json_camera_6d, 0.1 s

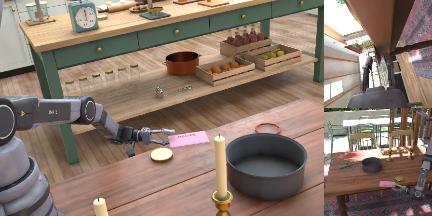R 29 100 1258, 95 3 -30, 11 90 43, 30. Camera 1394, -11 -90 -43
{"arm": {"position": [0.029, 0.100, 1.258], "rotation": [-0.283, 0.445, -0.850, 0.110, 0.895, 0.432], "gripper": 0.030}}

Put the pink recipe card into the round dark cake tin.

{"arm": {"position": [0.029, 0.100, 1.258], "rotation": [-0.283, 0.445, -0.850, 0.110, 0.895, 0.432], "gripper": 0.000}}
